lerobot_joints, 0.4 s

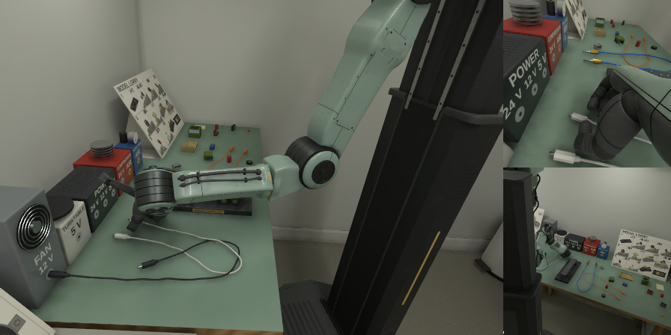R joints -6 14 79 -45 -94 131, 605 -114 772, 41 -22 -88, -47 -88 0, 12, tips 22 35 129, 23 78 130, 8 52 89, -13 48 80. Torso joints 660. Base. Camera 524 531 1263, -28 -85 -46, -96 27 9
{"j1.pos": -6.4, "j2.pos": 13.8, "j3.pos": 78.6, "j4.pos": -45.3, "j5.pos": -93.5, "j6.pos": 131.3, "grip.pos": 10, "thumb_x.pos": 22.2, "thumb_y.pos": 34.6, "thumb_z.pos": 128.7, "index_x.pos": 23.2, "index_y.pos": 78.5, "index_z.pos": 130.2, "middle_x.pos": 8.1, "middle_y.pos": 52.3, "middle_z.pos": 89.4, "ring_x.pos": -13.4, "ring_y.pos": 48.2, "ring_z.pos": 79.6, "t1.pos": 660.5, "forward.pos": 0.0, "left.pos": 0.0, "turn_left.pos": 0.0}

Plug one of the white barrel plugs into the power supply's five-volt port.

{"j1.pos": -5.8, "j2.pos": 15.3, "j3.pos": 73.7, "j4.pos": -45.2, "j5.pos": -90.6, "j6.pos": 133.3, "grip.pos": 10, "thumb_x.pos": 21.8, "thumb_y.pos": 34.5, "thumb_z.pos": 128.6, "index_x.pos": 23.1, "index_y.pos": 78.5, "index_z.pos": 130.1, "middle_x.pos": 8.1, "middle_y.pos": 52.3, "middle_z.pos": 89.6, "ring_x.pos": -13.4, "ring_y.pos": 48.8, "ring_z.pos": 79.7, "t1.pos": 660.5, "forward.pos": -0.1, "left.pos": 0.0, "turn_left.pos": 0.0}
